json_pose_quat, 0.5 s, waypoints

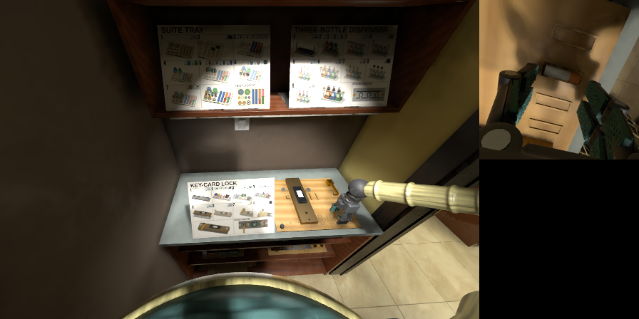R 570 -563 46, 0 0 -100, -100 0 0, 64. Base. Camera 135 -4 843, 76 -3 -65, -5 -100 0
{"arm": {"position": [0.570, -0.563, 0.046], "rotation": [0.002, -0.708, 0.706, -0.001], "gripper": 0.064}, "base": [0.000, 0.000, 0.000]}

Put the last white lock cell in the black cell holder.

{"arm": {"position": [0.571, -0.563, 0.032], "rotation": [0.003, -0.709, 0.706, -0.001]}}
